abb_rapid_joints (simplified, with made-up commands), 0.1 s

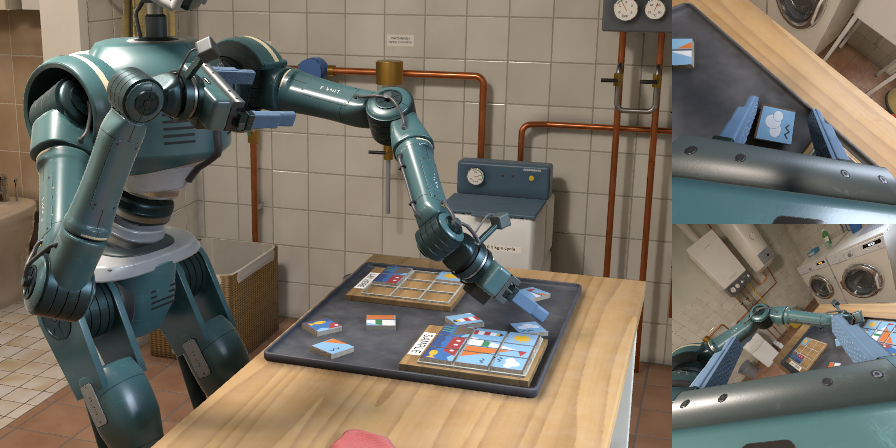R joints 31 33 11 131 -78 77 11, 376 -144 1218, 32 94 -10, 85 -33 -40, 110. L joints 85 7 -125 56 52 -73 -63, 660 195 853, 53 57 -63, 73 -68 -1, 61. Torso joints 402. Base. Camera 1295 -1336 1426, -54 80 -26, 83 56 0
T_ROB_R: MoveAbsJ [31.1,32.6,11.1,130.9,-78.1,77.2,10.8], v10, fine, tool0;
T_ROB_R: g_MoveTo 110.0;
T_ROB_L: MoveAbsJ [84.6,6.6,-124.7,55.9,52.3,-73.1,-62.9], v10, fine, tool0;
T_ROB_L: g_MoveTo 61.4;
Set_torso [402.2];
Set_base [0.0,0.0,0.0];

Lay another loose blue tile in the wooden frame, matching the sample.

T_ROB_L: MoveAbsJ [83.0,6.7,-125.2,55.8,50.8,-72.1,-61.7], v100, fine, tool0;
Set_base [0.0,-0.1,0.0];
